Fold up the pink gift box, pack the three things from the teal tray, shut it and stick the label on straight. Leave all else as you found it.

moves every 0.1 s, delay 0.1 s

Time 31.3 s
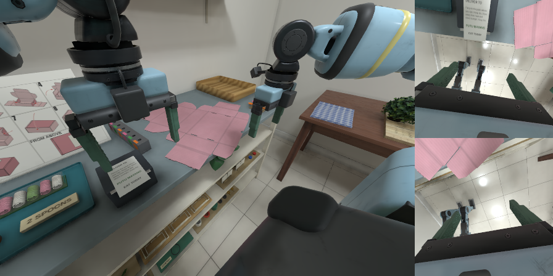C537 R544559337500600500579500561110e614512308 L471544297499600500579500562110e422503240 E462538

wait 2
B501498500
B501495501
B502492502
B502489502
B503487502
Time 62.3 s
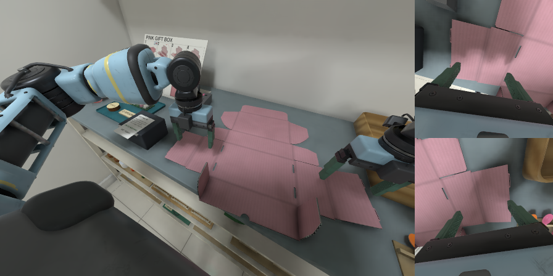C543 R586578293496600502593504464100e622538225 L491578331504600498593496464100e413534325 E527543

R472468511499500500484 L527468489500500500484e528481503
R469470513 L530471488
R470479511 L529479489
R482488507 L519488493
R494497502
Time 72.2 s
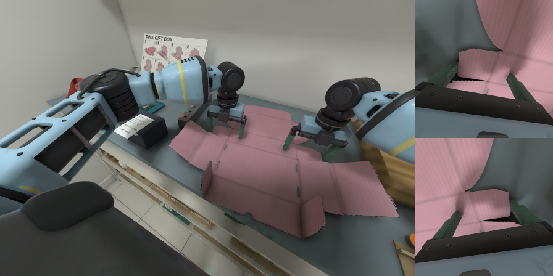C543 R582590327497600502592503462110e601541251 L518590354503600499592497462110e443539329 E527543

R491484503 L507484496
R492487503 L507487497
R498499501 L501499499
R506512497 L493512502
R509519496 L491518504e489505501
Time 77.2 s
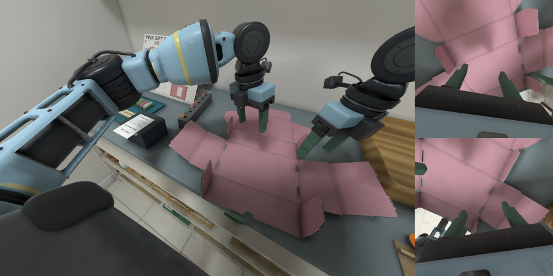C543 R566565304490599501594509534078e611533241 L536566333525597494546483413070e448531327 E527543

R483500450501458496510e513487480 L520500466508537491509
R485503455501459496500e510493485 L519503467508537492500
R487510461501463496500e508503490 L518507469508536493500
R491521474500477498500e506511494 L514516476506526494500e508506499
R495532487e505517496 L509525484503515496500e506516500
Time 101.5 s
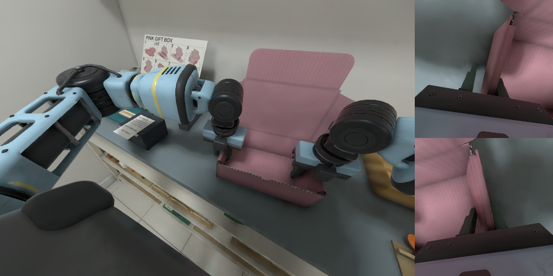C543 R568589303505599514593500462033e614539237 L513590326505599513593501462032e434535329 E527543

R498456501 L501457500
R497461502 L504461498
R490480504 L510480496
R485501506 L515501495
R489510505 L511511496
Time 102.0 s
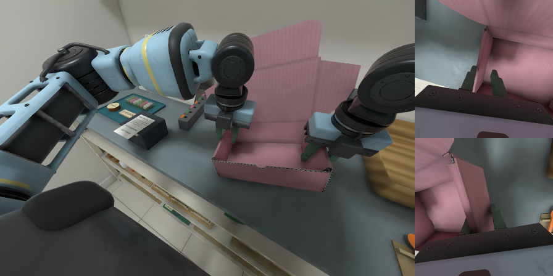C543 R566570304505599513593500463031e612530239 L515571325505599513593500462032e437527328 E527543

R496511502 L504511499
R499511500500501500503 L500510499
R500510500 L500510499
R500506500500500500497 L500507500
hold
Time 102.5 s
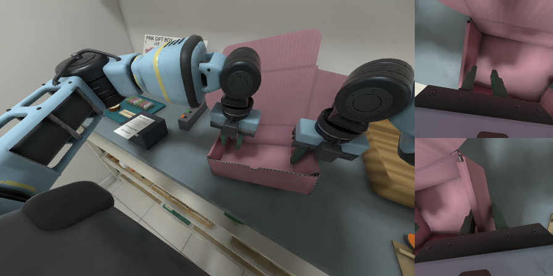C543 R563576306506599513592500462034e610532241 L518577324505599513593500462032e439530328 E527543

hold
R500496500 L500496500
R500477500e498486499 L500478501e501485497
R500461500e495478500 L500461500
R500470499e496484500 L500470499
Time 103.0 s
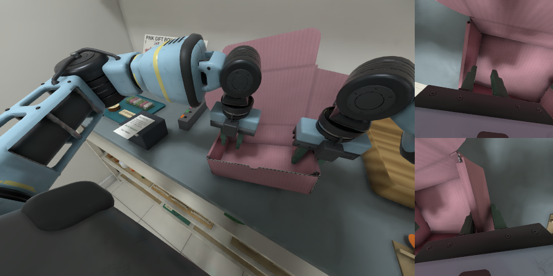C543 R563572305506599513592500462031e610530241 L518573324505599513593500462032e439527327 E527543

R500489500 L500490500
hold
hold
hold
hold
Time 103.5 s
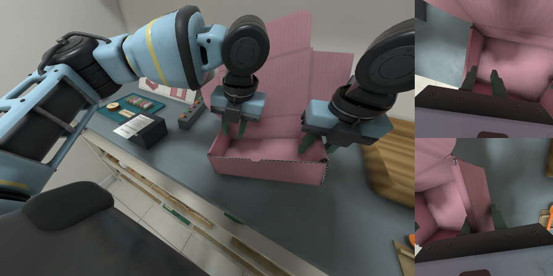C543 R563564305506599513592499462031e609525241 L518565324505599513593500462032e440523326 E527543

L499500499
R499500499 L499500499
hold
hold
hold
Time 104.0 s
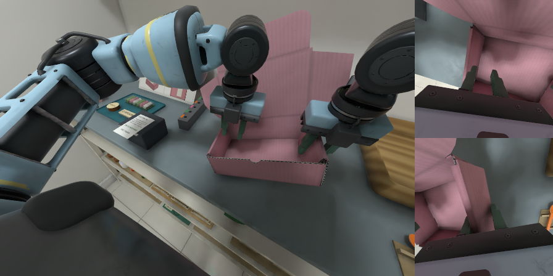C543 R563564305506599513592499462031e609525241 L518565324505599513593500462032e439523326 E527543

R502511499
R504522498
R507527498
R508526497
R507526497
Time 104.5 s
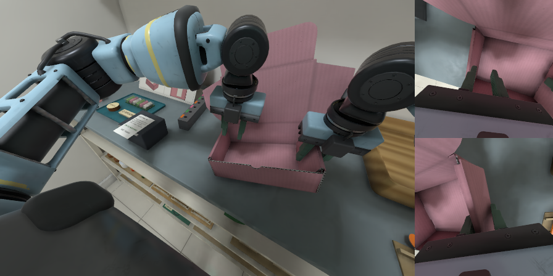C543 R565572305506599513592500462031e611530240 L518565324505599513593500462032e439523326 E527543

R505525497
R504523498e505508495
R503521499
R502517499
R501515499
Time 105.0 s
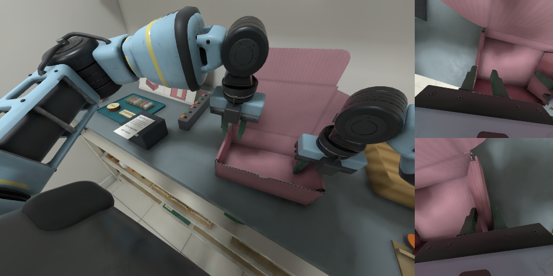C543 R568586304506599513592500462031e614537238 L518566324505599513593500462032e439523327 E527543

R501508499
hold
hold
hold
L504513498
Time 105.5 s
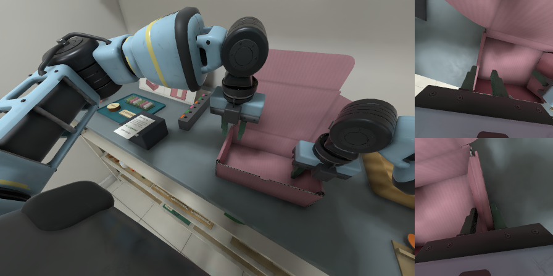C543 R568590303506599513592500462031e614539237 L518566324505599513593500462032e439523327 E527543

L508525497
L506524498
L502515499
L500513500
R500500501500500499503 L500516500
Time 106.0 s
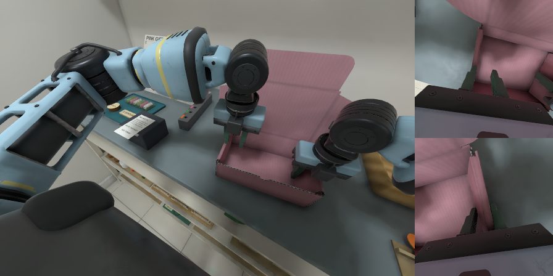C543 R568590303506599513592500462031e615539238 L520573324505599513593501462032e442527328 E527543

R502496502498500496500 L500517500
R505492503497499493483
R506494502499499497500
R505497500502500504469
R503499500503500508500
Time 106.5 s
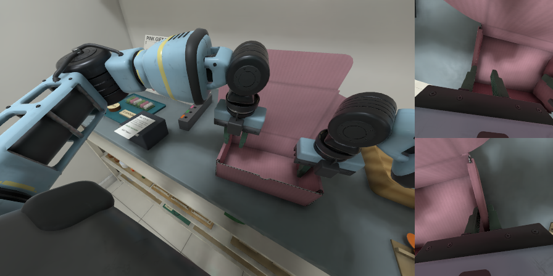C543 R570587303510599512592495462012e613537239 L520574324504599514593502462032e442527328 E527543

R502499500502500507500
R502497500500500502500
R502496501499500498500
R502498501499500499500
hold
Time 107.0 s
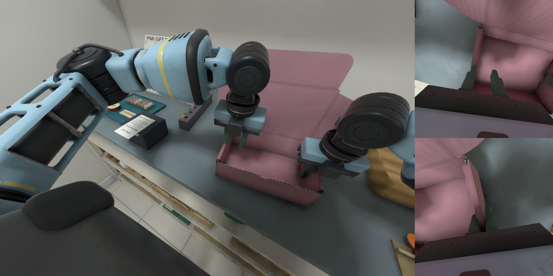C543 R571586303507599513593498462009e615538237 L520574324504599514593502462032e442527328 E527543

hold
R502503500500500500507
R502506500500500501500
R502509500 L500515500
R502509500
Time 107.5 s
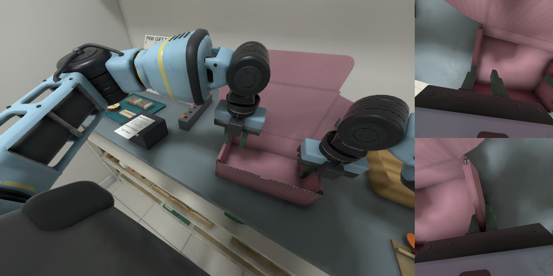C543 R570588303506599514593500462009e615538236 L520574324504599514593502462032e442527328 E527543

R502513500499500500507
R502516500
hold
R501512500499500501507
hold
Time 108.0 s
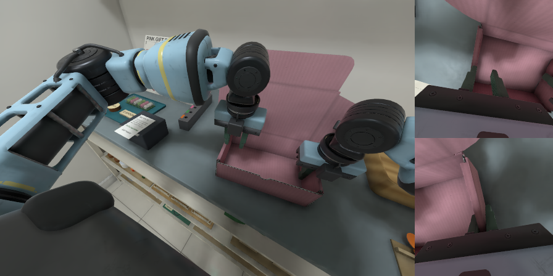C543 R571589303506599514593500462009e616540237 L520574324504599514593502462032e442527328 E527543

hold
R501508500499499500514
hold
R501502501500500501500
R501501501
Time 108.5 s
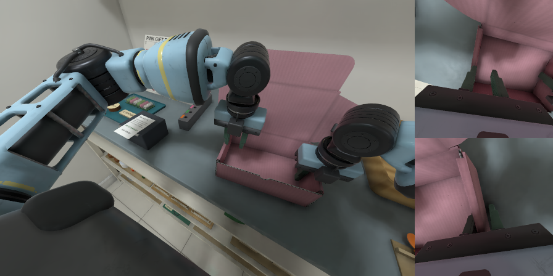C543 R571591303506599514593500463024e616541236 L520574323504599514593502462032e442527328 E527543

hold
hold
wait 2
R501502503
hold
hold
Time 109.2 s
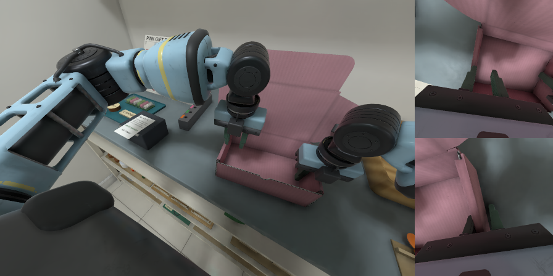C543 R571592303505599514593500463024e616541236 L520574323504599514593502462032e442527328 E527543

hold
R501488502
R501478502e500485499
R500487501e500489499
R501503500
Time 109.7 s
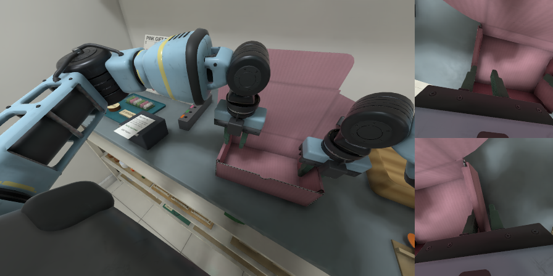C543 R571586303505599514593500463024e616538236 L520573323504599514593502462032e442527328 E527543

R502508501
R503506501
R502504501
R502504500
R502504500
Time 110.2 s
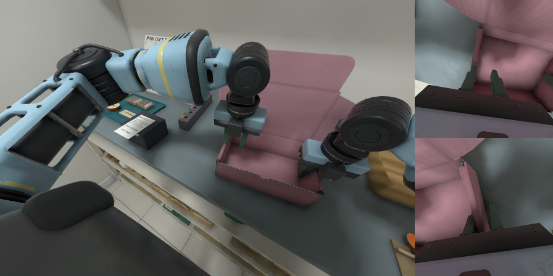C543 R572588303505599514593500463024e616538236 L520574323504599514593502462032e442527328 E527543

R503504501
R503504501
R502504501
R502505500
R502506500
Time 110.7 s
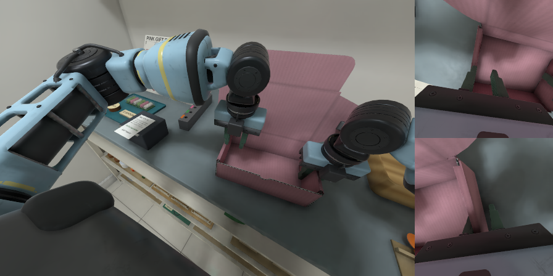C543 R572590303505599514593500463024e617539235 L520574323504599514593502462032e442527328 E527543

R502506501
R503507501
hold
hold
hold
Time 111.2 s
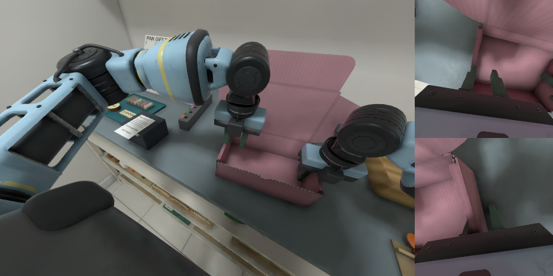C543 R572591303505599514593500463024e617540235 L520574323504599514593502462032e442527328 E527543

R500497501506500498500
R499492502511500495500
R499489502514500495500
R501490501513500495500
R502497500508500497500
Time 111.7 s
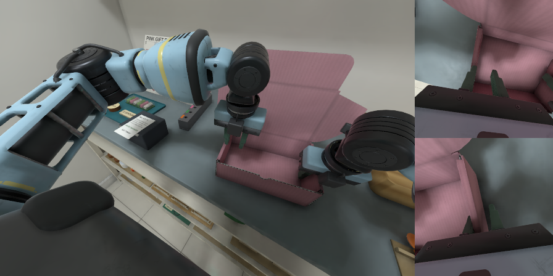C543 R572588303512595529593500462024e618539233 L520574323504599514593502462032e442527328 E527543

R503503500
R503507500
R502508500
R502511500
R503511501
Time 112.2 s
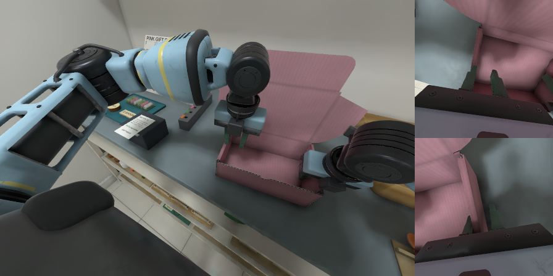C543 R572589303514593534593500462024e620540230 L520574323504599514593502462032e442527328 E527543

R503511501
R503513501
hold
R503511501
hold
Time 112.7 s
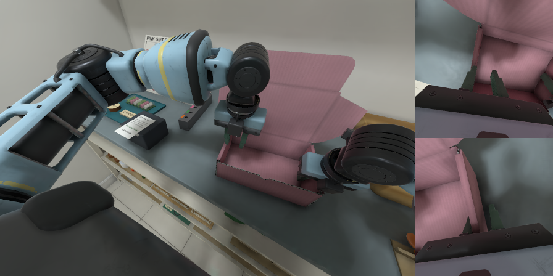C543 R572591303513593533593501462024e620541231 L521574324504599514593502462032e443527328 E527543

hold
hold
hold
R502510501503499498500e502501497
R501510501505499497500
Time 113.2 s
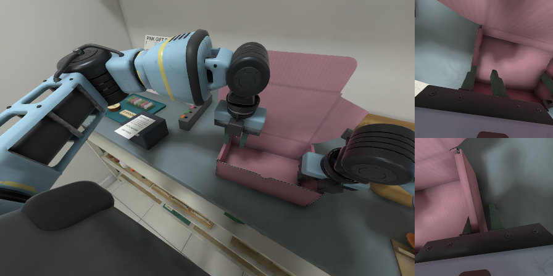C543 R572591303513593534593501462024e620541231 L521574324504599514593502462032e443527328 E527543

R500511499505500497500
R499512498506500497500
hold
hold
R500514499
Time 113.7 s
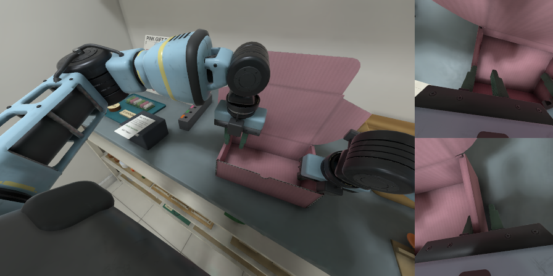C543 R572590303515591539592501462023e620540230 L520574323504599514592502462032e442527328 E527543

hold
hold
R498504499499500499503
R496496499494501501509
R496488501489501503500
R498486502485501505500
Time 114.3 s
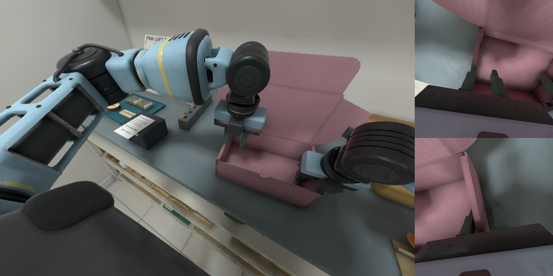C543 R571588302513594531592500461032e619540231 L520574323504599514593502462032e442527328 E527543

R499491502489500504500
hold
hold
hold
R501483502498500501500e498487501 L501503503
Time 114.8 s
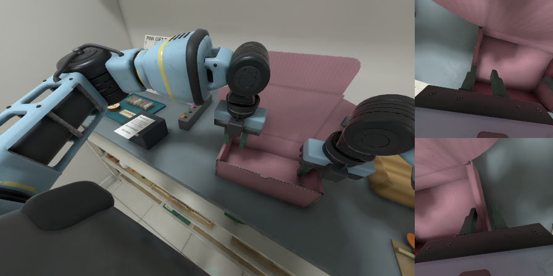C543 R570585302509598519592500461032e616537235 L520574323504599514593502462032e442527328 E527543

R501465502497500502500 L501491505499501499500
R500457501496500502500 L495484508
R500460500496500502500 L488481507500501498500
R500476500497500501500 L490488504
R500493500
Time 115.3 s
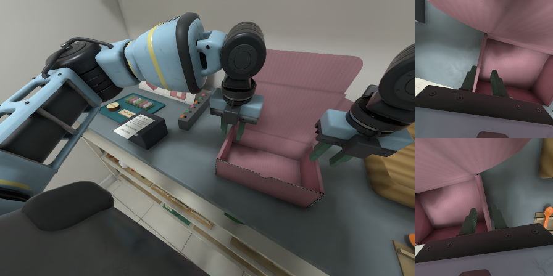C543 R570566302505599514592500461032e614528235 L517567326505599513592500461032e439525327 E527543

hold
hold
hold
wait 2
R500500499
hold
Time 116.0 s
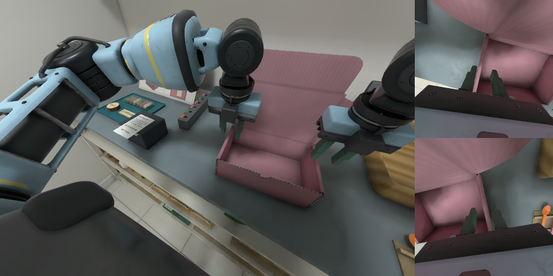C543 R570566302506599513592500461032e614527236 L517566326505599513592500461032e438525327 E527543

hold
hold
R512494476499501500500 L475493505499516502510
R523488452497502501500 L449487510499532503520e449501497
R527484442497503502500 L439484510499537503500e441501493
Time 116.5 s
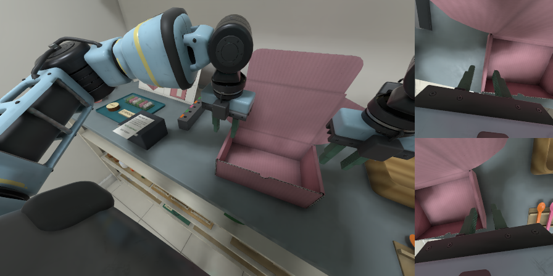C543 R574564294506599512592500460032e616527232 L510564327505599511584501446048e434525327 E527543

R527485442496503502500 L440487511499538503504e445506490
R528486443496502502500 L441491516498535503500e447509487
R528485444496502502497 L440495519498531504500
R528485443496503501497 L438499522499528503500
R528485442495503501500 L438503525499526503500
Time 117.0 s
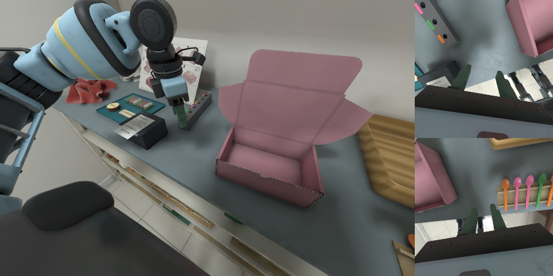C543 R587557267503600507590501456029e628527204 L481559335506600506540503408056e404529321 E527543

R528485442495502502500e504504444 L438505527499525503500
R526486446496502502500 L440506528500525503500
R516491466 L440505528500524502500e471508479
R505497488 L440506528499524502500e475505480
L440507529499525503500
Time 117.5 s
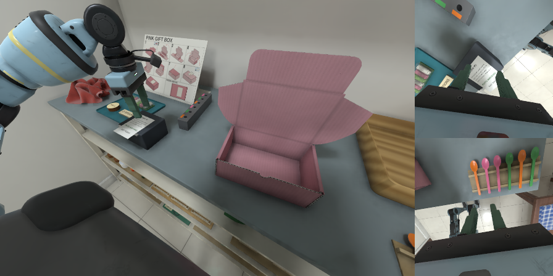C543 R600550240500600502588501453029e630530178 L444562351504600502489503401056e384535310 E527543

L440507529500525503500
L440506528500524503500
L444505526500523502500
L466503516500514501500
L488502506500505501500
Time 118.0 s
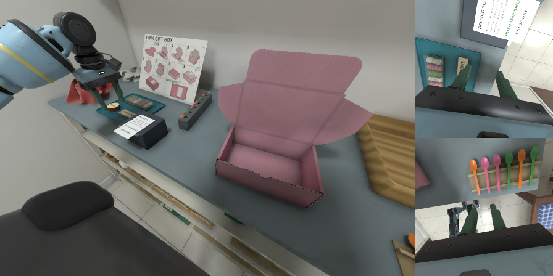C543 R600550240500600501588500453029e630530178 L413565365501600500447500415056e377538303 E527543

hold
hold
hold
R500500500
R501499500 L501500500
L502500501
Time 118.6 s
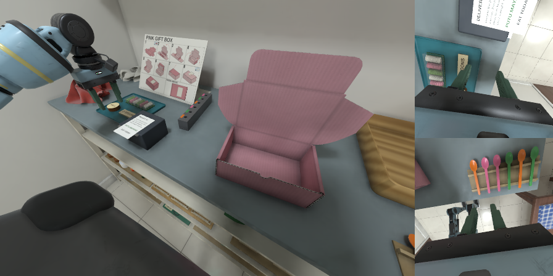C543 R600550240500600501588500453029e630530178 L412565366500600500446500416056e376538303 E527543

L501500501
hold
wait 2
B503502500
B512509500
B523518500
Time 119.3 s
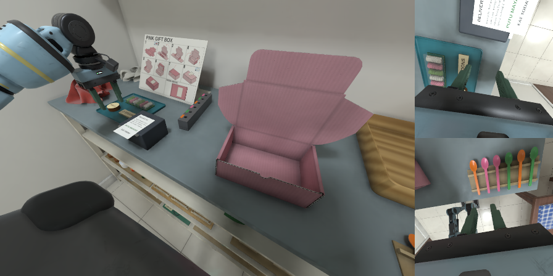C543 R600550240500600501588500453029e630530178 L413565366500600500446500416056e377538304 E527543

B531524500
B534526500
B532523500
B523517501
B511508501
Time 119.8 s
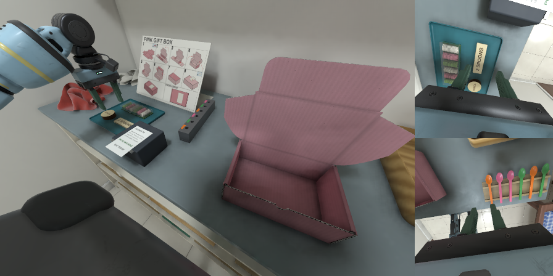C543 R600549239501600501588500453029e630530177 L413566366500600500446500416056e377538303 E527543

hold
hold
hold
hold
hold
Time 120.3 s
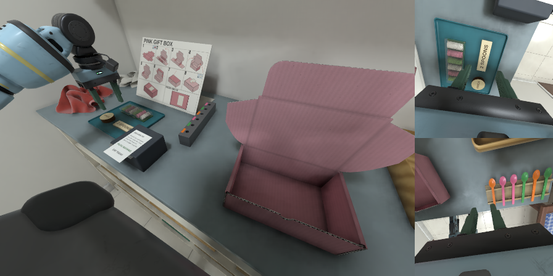C543 R600550240500600501588500453029e630530178 L413565366500600500446500416056e376538304 E527543

hold
hold
L500522499500499500500
L500543498500498500500
L499546498
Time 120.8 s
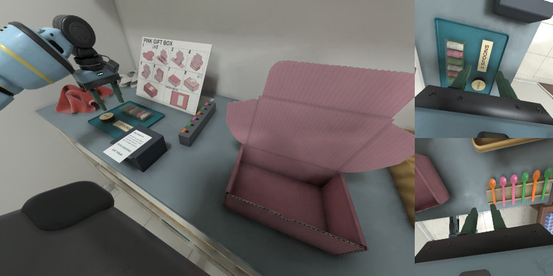C543 R600550240500600501588500453029e630530178 L413569366500600500446500416056e376539303 E527543

L499539499500499500500
L500534499
L501529500
L500516500
L500505500
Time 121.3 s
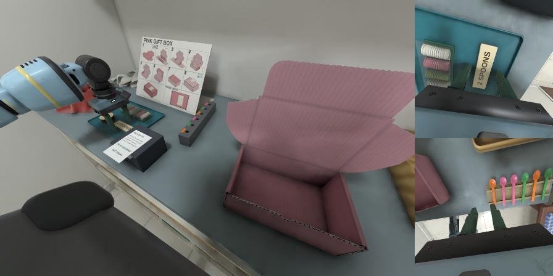C543 R600550240500600501588500453029e630530178 L413590365500600500448500415056e373543300 E527543

hold
L500500500500500500496
hold
L500500500500500500496
hold
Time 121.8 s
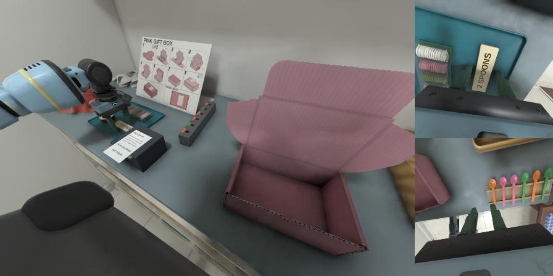C543 R600550240500600501588500453029e630530178 L413591365500600500448500415052e373543300 E527543

L500500500500500500496
hold
L500500500500500500496
hold
L500500500500500500496
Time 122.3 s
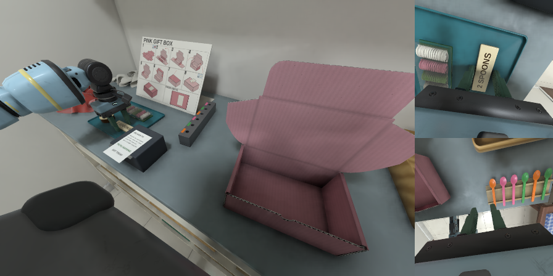C543 R600550240500600501588500453029e630530178 L413591365500600500448500415040e373543300 E527543

hold
L500500500500500500496
hold
L500500500500500500496
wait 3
L500476500
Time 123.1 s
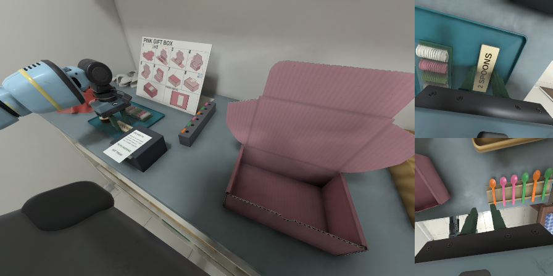C543 R600550240500600501588500453029e630530178 L413591365500600500448500415033e373543300 E527543

L500452500
L504445498
L509451494500500500500
Re500500499 L520463486501499500500e505490504
L531475477501498499500
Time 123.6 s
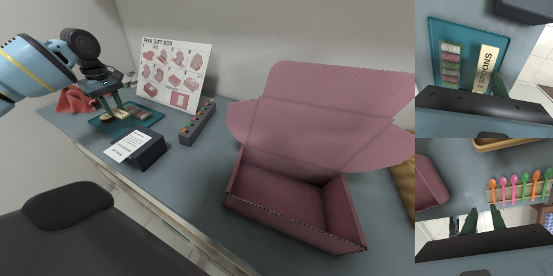C543 R600550240500600501588500453029e630530178 L414570364500600500448500415033e375540302 E527543

L542486469502498499500
L550495463502498499500
L554498460502498498500
L555498460501498498500e513495512
L556498460501498498500e519493517
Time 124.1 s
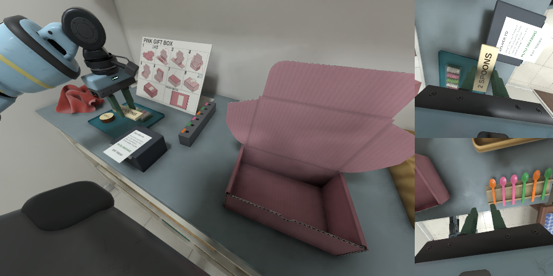C543 R600550240500600501588500453029e630530178 L435563349501600504451504413033e378538304 E527543

L556498460502498498500e525490520
L555499460502498498500
L555498460502498498500
L556498461501498498500
L557498463501498498500e554486525
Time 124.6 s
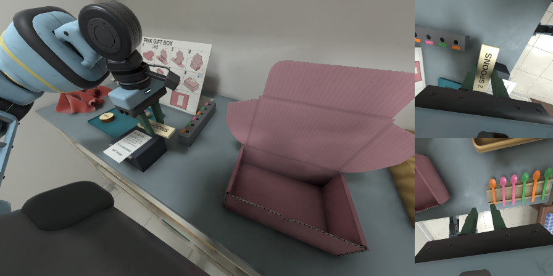C543 R600550240500600501588500453029e630530178 L467561325503599510455510411033e393533316 E527543

L559500467501499498500e559483521
L561502473502499498500e564485517
L563503480502498498500e566490513
L565503485e567491507
L567505490501499499500e568494501
